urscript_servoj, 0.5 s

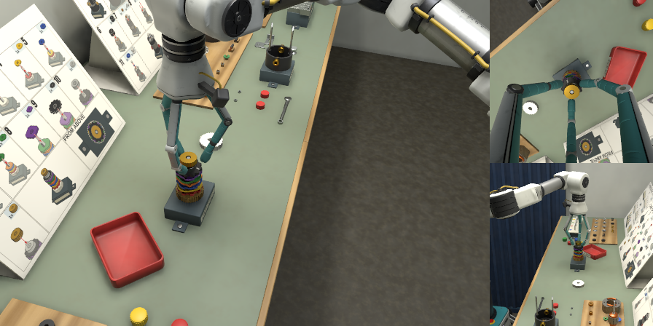R joints 117 35 -95 100 107 -94 35, 618 -117 124, 0 0 -100, 86 51 0, 37, tips 0 -25 200, 21 12 200, -22 13 200. Torso joints 250. Base. Camera 377 392 643, 19 -70 -68, -95 -31 5
servoj([2.0380, 0.6026, -1.6508, 1.7389, 1.8609, -1.6375, 0.6048])
rq_move(201)
set_thumb([0.000, -0.025, 0.200])
set_index([0.021, 0.012, 0.200])
set_middle([-0.022, 0.013, 0.200])
set_torso([0.250])
set_base([0.000, 0.000, 0.0000])

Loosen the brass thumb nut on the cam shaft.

servoj([2.0264, 0.6089, -1.6346, 1.7459, 1.8495, -1.6407, 0.4811])
rq_move(238)
set_thumb([0.000, -0.016, 0.198])
set_index([0.011, 0.006, 0.197])
set_middle([-0.011, 0.006, 0.197])
set_base([0.000, 0.000, -0.0001])
